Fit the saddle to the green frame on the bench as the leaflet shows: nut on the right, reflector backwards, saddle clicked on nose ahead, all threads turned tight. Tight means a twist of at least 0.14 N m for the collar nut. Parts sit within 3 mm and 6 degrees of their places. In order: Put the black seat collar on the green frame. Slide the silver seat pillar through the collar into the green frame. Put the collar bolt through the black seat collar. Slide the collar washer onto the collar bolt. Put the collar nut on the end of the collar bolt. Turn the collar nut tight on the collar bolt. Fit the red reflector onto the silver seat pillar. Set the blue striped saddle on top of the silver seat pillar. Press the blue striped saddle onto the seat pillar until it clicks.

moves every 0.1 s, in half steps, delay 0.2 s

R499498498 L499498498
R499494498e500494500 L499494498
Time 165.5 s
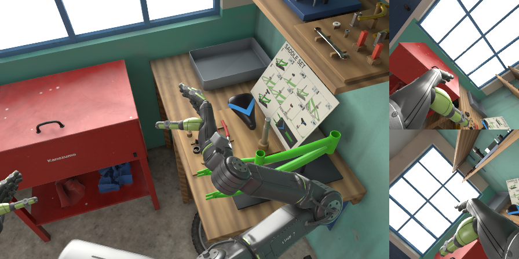C549 R478637390412500547546482587096t515488623i521606624m504606625r487607622l472604602e567689351 L366697372573506568568500427096t515512623i521394624m504394625r487393622l472396602e347746264

R499480498e500482500 L499480498e500482500
R499464496e501464497 L499464498e500466500
R499450496e505448492 L499452498e499456503
R499446498e506440487 L499448498e497454503
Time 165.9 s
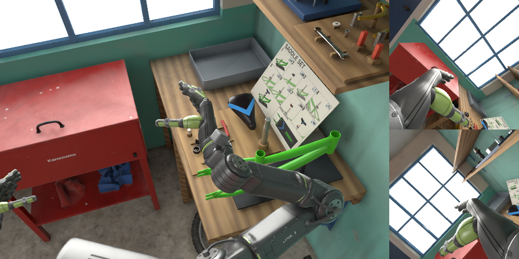C549 R478632390412500547546482587096t515488623i521606624m504606625r487607622l472604602e567685350 L366693372573506568568500427096t515512623i521394624m504394625r487393622l472396602e347742265

R499452498e503450492 L499452498e499456503
R499456496e500458500 L499456498e500458500
R499456496e499460503 L499458498e500460500
R499464498e497470508 L499464498e501464497
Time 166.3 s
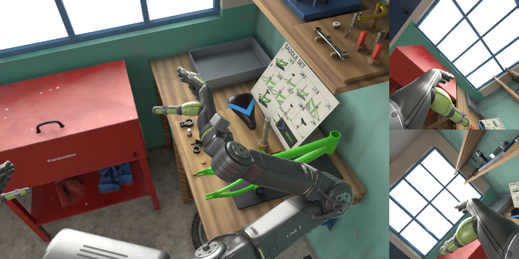C549 R478622390412500547546482587096t515488623i521606624m504606625r487607622l472604602e568673348 L366683372573506568568500427096t515512623i521394624m504394625r487393622l472396602e347732265

R499478498e490490519 L499478498e505472492
hold
hold
hold
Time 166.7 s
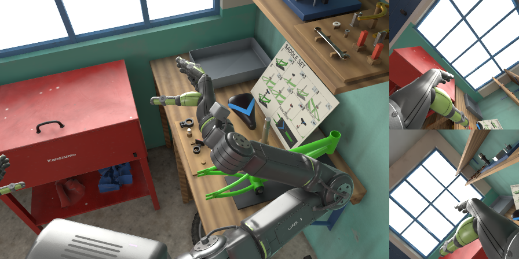C549 R478617390412500547546482587096t515488623i521606624m504606625r487607622l472604602e567670351 L366678372573506568568500427096t515512623i521394624m504394625r487393622l472396602e347726264

hold
L500496496
B501500499
B502502494
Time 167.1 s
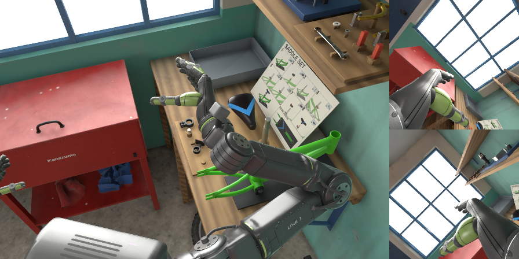C549 R478617390412500547546482587096t515488623i521606624m504606625r487607622l472604602e567670351 L366678372573506568568500427096t515512623i521394624m504394625r487393622l472396602e347727264

B505504487
B508505480
B511507474
B514509468
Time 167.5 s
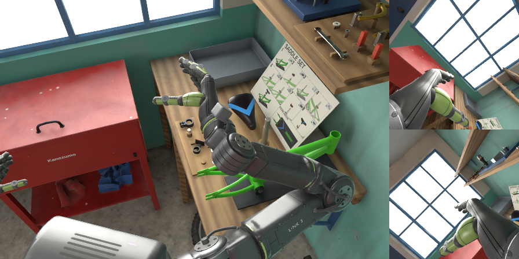C549 R480617390414500550550482585096t515488623i521606624m504606625r487607622l472604602e567670348 L368678376575506566566500425096t515512623i521394624m504394625r487393622l472396602e345727269

B516510462
B519511456
B521513451
B523514445
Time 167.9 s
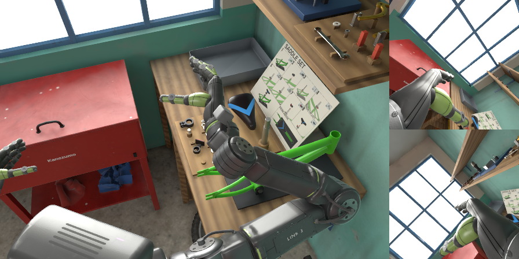C549 R486617391420500560559482579096t515488623i521606624m504606625r487607622l472604602e568670339 L373678390582506557557500418096t515512623i521394624m504394625r487393622l472396602e338727286

B525515440
B527516436
B529517432
B531518428
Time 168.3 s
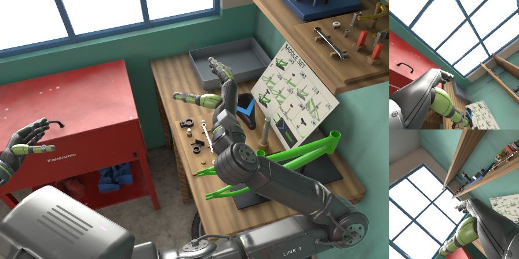C549 R496617390432500573572482567096t515488623i521606624m504606625r487607622l472604602e568670325 L385678410591506541541500409096t515512623i521394624m504394625r487393622l472396602e332727314

B532519424
B533519422
B535520419
B535520419
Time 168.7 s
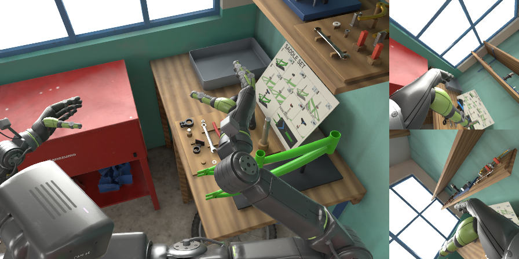C549 R508617387450500587585482549096t515488623i521606624m504606625r487607622l472604602e563670307 L404678431598506519519500402096t515512623i521394624m504394625r487393622l472396602e331727350

B535521417
B535520417
B536520416
B536520417
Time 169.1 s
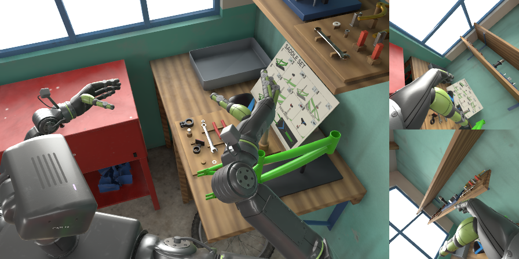C549 R519617381471500596594482529096t515488623i521606624m504606625r487607622l472604602e556670293 L427678448600506497497500400096t515512623i521394624m504394625r487393622l472396602e336727379

B535521417
B535520419
B534520421
B532519424
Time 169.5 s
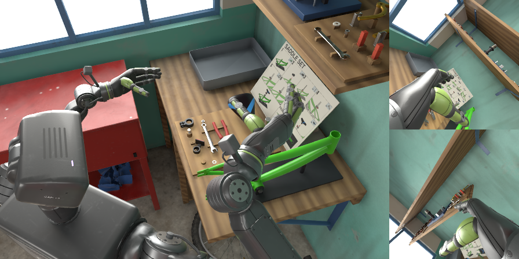C549 R530617371499500600598482501096t515488623i521606624m504606625r487607622l472604602e539670274 L461678460595506469469500405096t515512623i521394624m504394625r487393622l472396602e358727425

B531518427
B530517430
B528516434
B526516438
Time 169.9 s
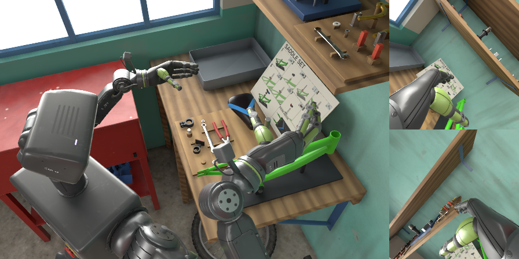C549 R537617360521500598596482479096t515488623i521606624m504606625r487607622l472604602e524670264 L490678463586506448448500414096t515512623i521394624m504394625r487393622l472396602e381727452

B524515443
B522513449
B520512454
B517511460
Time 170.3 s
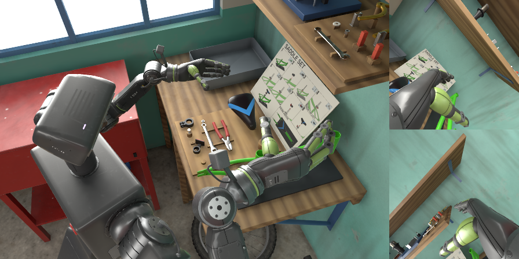C549 R541617352537500593592482464096t515488623i521606624m504606625r487607622l472604602e514670260 L510678461576506436435500424096t515512623i521394624m504394625r487393622l472396602e398727466

B514509465
B511507472
B509506478
B506504485
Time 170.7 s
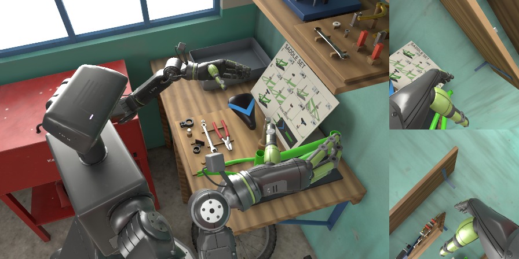C549 R542617346548500588586482453096t515488623i521606624m504606625r487607622l472604602e502670257 L526678457567506426426500432096t515512623i521394624m504394625r487393622l472396602e418727477

B504502491
hold
hold
hold
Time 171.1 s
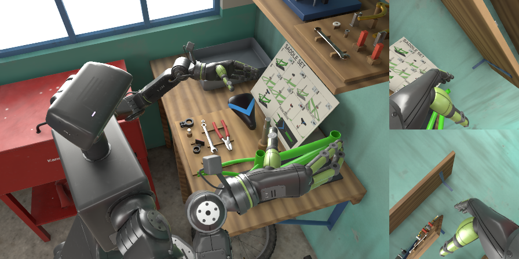C549 R543617344551500586585482450096t515488623i521606624m504606625r487607622l472604602e500670256 L530678456565506424424500435096t515512623i521394624m504394625r487393622l472396602e423727479

hold
hold
hold
hold
Li501500500m501500500r500516501l500505502
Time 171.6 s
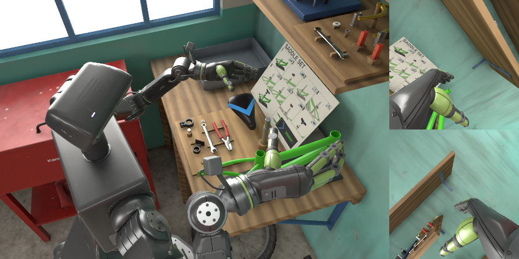C549 R543617344551500586585482450096t515488623i521606624m504606625r487607622l472604602e500670256 L530678456565506424424500435096t515512623i521394624m504394625r487393622l472396602e423727479

Li502500500r500543492l502529507
Lm502500500r502563465l506558491
Li502500500r503549448l507559464
Lr502523457l505534455
Lr501504479l501508466
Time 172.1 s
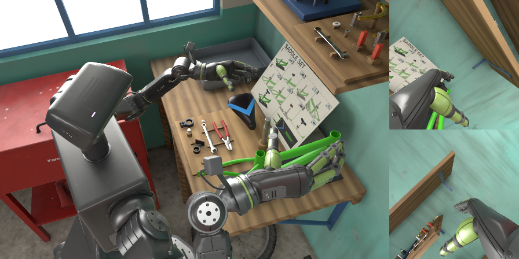C549 R543617343551500586585482450096t515488623i521606624m504606625r487607622l472604602e500670256 L530678456565506424424500435096t515512623i523395624m505394625r488449602l475441604e423727479

Ll500500488
Lr500500498l501500498
Ri499500500m500496500 Lr500499496l501500497
Ri497500500m500476497r500484501l500495502 Ll500499497
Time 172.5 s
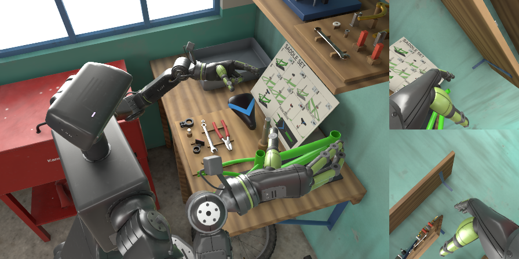C549 R543617344551500586585482450096t515488623i521606624m504606625r487607622l472604602e500670256 L530678456565506424424500435096t515512623i524395624m506394625r490461570l478461562e423727479

Ri496500500m501449480r500456492l502471507 Lr500500498l500500498
Ri495500500m502445456r502438465l506442491
Rm502465456r503451448l507441464
Rm501487472r503477457l505466455
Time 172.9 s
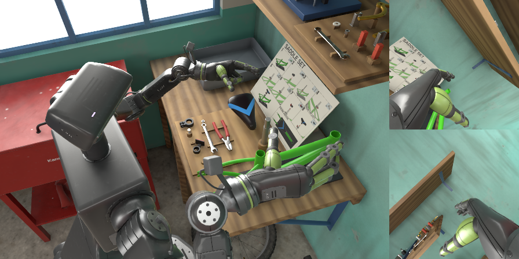C549 R543617344551500586585482450083t515488623i518605624m505567615r487576619l473586608e500670256 L530678456565506424424500435096t515512623i524395624m506394625r490460566l479461560e423727479

Rr501496479l501493467
Rm500499495l500501486
Rr500501495l501500495
Rr500501496l500499497
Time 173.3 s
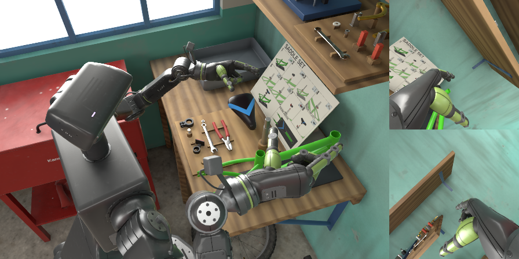C549 R543617344551500586585482450072t515488623i515605624m506544578r490539570l478539563e500670256 L530678456565506424424500435096t515512623i524395624m506394625r490460566l479461560e423727479

Rr500500498
Rr500500499l500500499
hold
hold
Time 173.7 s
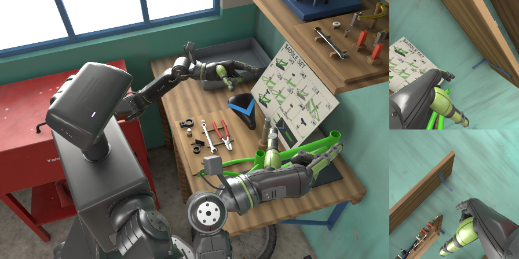C549 R543617344551500586585482450072t515488623i515605624m506544574r490540566l479539559e500670256 L530678456565506424424500435096t515512623i524395624m506394625r490460566l479461560e423727479

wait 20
L496498500
L494498496496502500500
L493496492491506499500
L492496490487508501500e495498504
L491496488483510500500e491496505
L488494485480512499500e489496504
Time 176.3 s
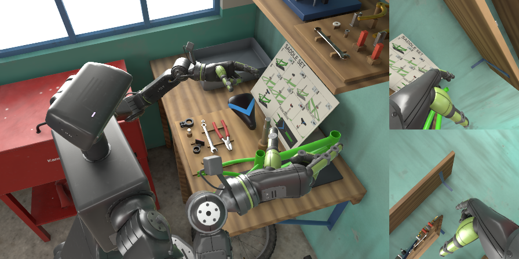C549 R543617344551500586585482450072t515488623i515605624m506544574r490540566l479539559e500670256 L529677455563502422422497437096t515512623i524395624m506394625r490460566l479461560e422727479

L485492484477514501500e489498504
L483490483473516502500e489498504
L483488483468516502500e487498505
L482486486464516501500e484496504
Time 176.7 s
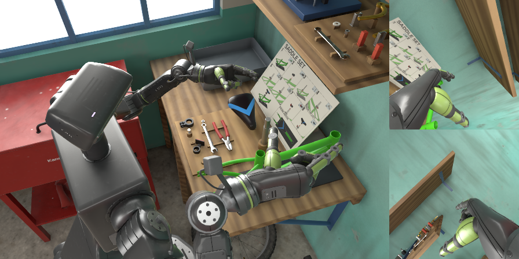C549 R543617344551500586585482450072t515488623i515605624m506544574r490540566l479539559e500670256 L526676450554487417416485448096t515512623i524395624m506394625r490460566l479461560e420726480

L480486488458518503500e482496505
L478484493455520505500e481496505
L478484498451520506500e481496505
L480482504447518508500e479496506
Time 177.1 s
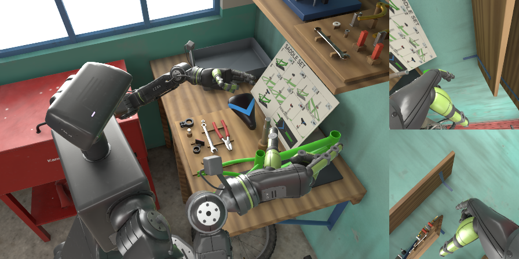C549 R543617344551500586585482450072t515488623i515605624m506544574r490540566l479539559e500670256 L522672448545467417412471463096t515512623i524395624m506394625r490460566l479461560e417726481

L483484511444518511500e479496506
L484486519440516512500e479496506
L487488527437514514500e476496505
L490494534435514515500e476494505
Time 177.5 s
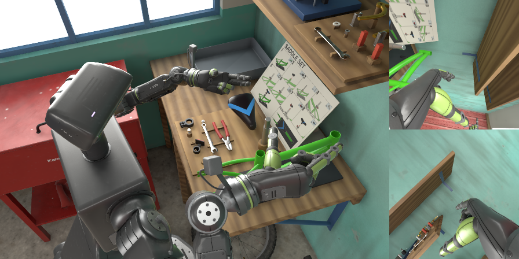C549 R543617344551500586585482450072t515488623i515605624m506544574r490540566l479539559e500670256 L518668451539435435412453495096t515512623i524395624m506394625r490460566l479461560e411724483

L495500543432514518500e477492507
L500510549429512521500e477492507
L503518552428508524500e476492505
L507530555427506526500e476490505
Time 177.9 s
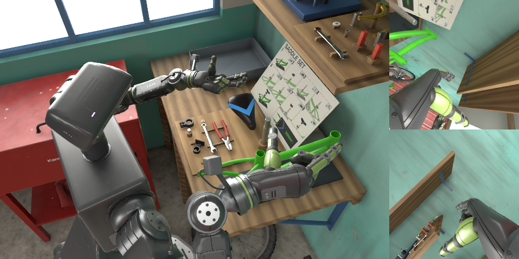C549 R543617344551500586585482450072t515488623i515605624m506544574r490540566l479539559e500670256 L518667461545416471420447529096t515512623i524395624m506394625r490460566l479461560e406723485

L507542557425506529500e474488506
L507554557424504532500e474488506
L507566555425502533500e474488506
L505578552426500535500
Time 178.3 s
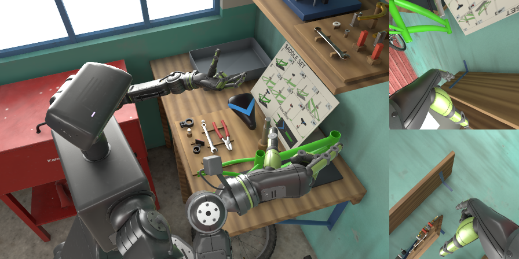C549 R543617344551500586585482450072t515488623i515605624m506544574r490540566l479539559e500670256 L520675474561422510432454557096t515512623i524395624m506394625r490460566l479461560e402721485

L502584549428496536500
L496592545432494539500e476480509
L488594541434494541500e476478509
L481596535437492542500e476474509
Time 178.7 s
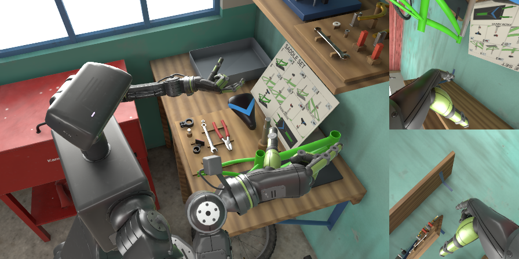C549 R543617344551500586585482450072t515488623i515605624m506544574r490540566l479539559e500670256 L522694486578458546441474576096t515512623i524395624m506394625r490460566l479461560e396718487

L473596534441488542500e476470511
L465592531445486541500e476468511
L457584527449486541500e477466513
L452574525456486541500e479464512
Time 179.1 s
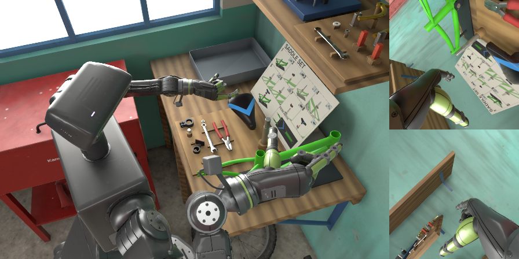C549 R543617344551500586585482450072t515488623i515605624m506544574r490540566l479539559e500670256 L516720495578514561439493579096t515512623i524395624m506394625r490460566l479461560e390710490

L446568521457488538500e478462511
L444558517461488537500e480462510
L445548513464488535500
L445536508467488532500
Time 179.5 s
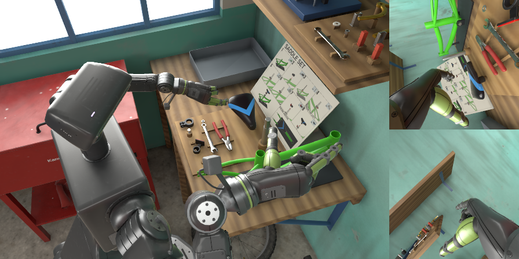C549 R542617344551500586585482450072t515488623i515605624m506544574r490540566l479539559e500670256 L504737500562555557433499574096t515512623i524395624m506394625r490460566l479461560e385702492

L445530507469488529500
L448524503472488526500
L452518499475490523500
L456512498476492520500
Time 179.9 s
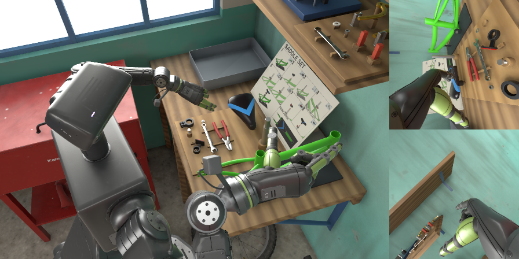C549 R542617344551500586585482450072t515488623i515605624m506544574r490540566l479539559e500670256 L493745502544576547427500569096t515512623i524395624m506394625r490460566l479461560e382696493

L461508498479492519500
L467504498482494515500
L473502496484494513500
L479500495487496510500
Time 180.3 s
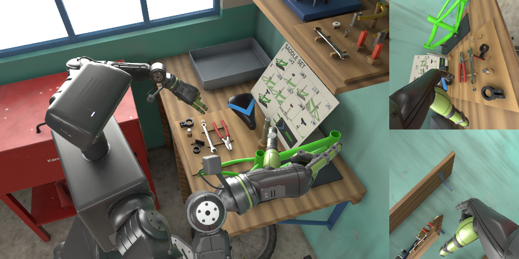C549 R542617344551500586585482450072t515488623i515605624m506544574r490540566l479539559e500670256 L482749501528590534423500564096t515512623i524395624m506394625r490460566l479461560e379689494

L483498496490498508500
L489498498493498505500
hold
hold
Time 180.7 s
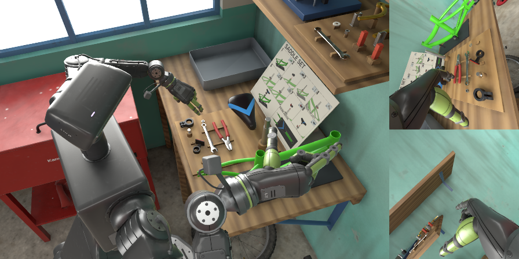C549 R542617344551500586585482450072t515488623i515605624m506544574r490540566l479539559e500670256 L479749500522594528421500562096t515512623i524395624m506394625r490460566l479461560e379688494

L499498498
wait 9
R499502503501498502500
R498506507502494506500
R499512513506490510500
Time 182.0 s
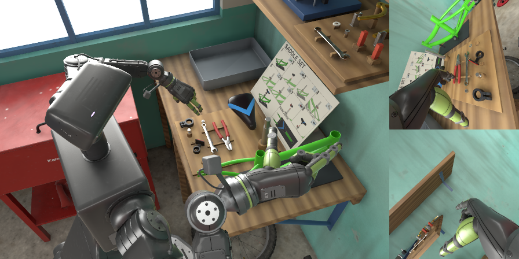C549 R542617344550500586585483450072t515488623i515605624m506544574r490540566l479539559e500670256 L478749500521594527421500561096t515512623i524395624m506394625r490460566l479461560e378687494

R501518519508486516500
R499524526511482522500
R498530533515478528500
R493534537518474534500
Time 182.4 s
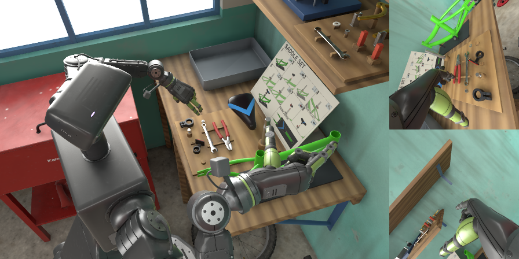C549 R542621348541500591591496459072t515488623i515605624m506544574r490540566l479539559e501671257 L478749500521594527421500561096t515512623i524395624m506394625r490460566l479461560e378687494

R490536540520470540500
R486538542524468546500
R483538543527468552500
R477536545530468559500
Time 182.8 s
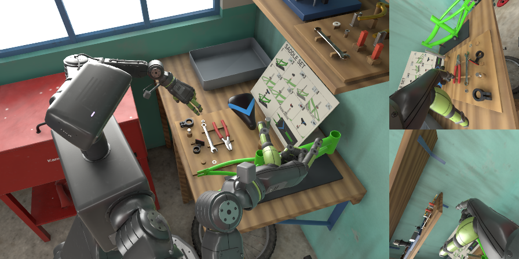C549 R540628357524495597594524478072t515488623i515605624m506544574r490540566l479539559e502672257 L478749500521594527421500561096t515512623i524395624m506394625r490460566l479461560e378687494

R472534543532468567500e508514505
R470530539535468572500e512522508
R471524537537468580500e511526506
R470518533540468587500e507524506
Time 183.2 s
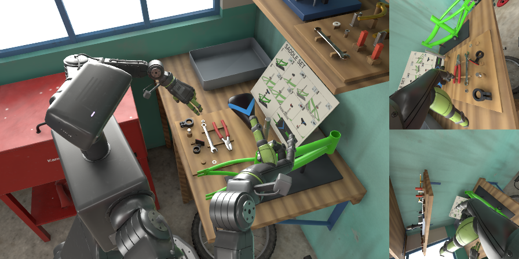C549 R534636366507478597574566510072t515488623i515605624m506544574r490540566l479539559e504675259 L478749500521594527421500561096t515512623i524395624m506394625r490460566l479461560e378687494

R472510528539470594500e509524507
R481504522539470601500e507524508
R489498517539472607500e507528508
R498496511538474614500e505526509
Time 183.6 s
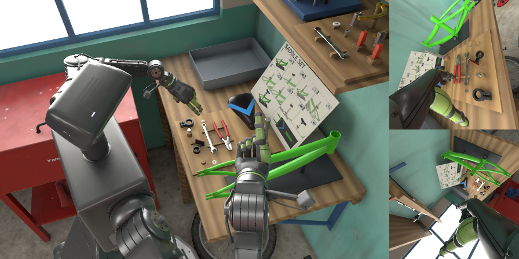C549 R528638374512451586501587550072t515488623i515605624m506544574r490540566l479539559e506681260 L478749500521594527421500561096t515512623i524395624m506394625r490460566l479461560e378687494

R509496507535476617500e505528507
R523498504534478622500e507532512
R533502502533478624500e507534512
R545510500532480627500e501530508
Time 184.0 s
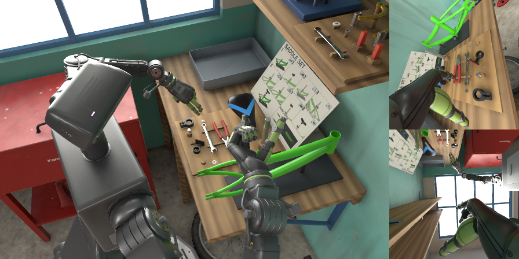C549 R531638376540450577437546563072t515488623i515605624m506544574r490540566l479539559e507685262 L478749500521594527421500561096t515512623i524395624m506394625r490460566l479461560e378687494

R556522500530480628500e498530505
R562536499529482630500
R565550501530484632500
R563562501529484630500
